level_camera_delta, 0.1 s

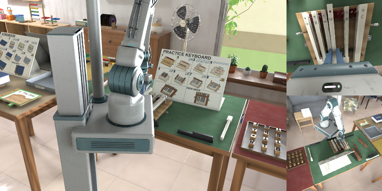R -1 572 1219, 0 100 -1, 87 0 -49, 12. Base. Camera 1431, 1 43 90, 100 -2 0

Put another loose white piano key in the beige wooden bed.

R497501501500498500488 B500500500
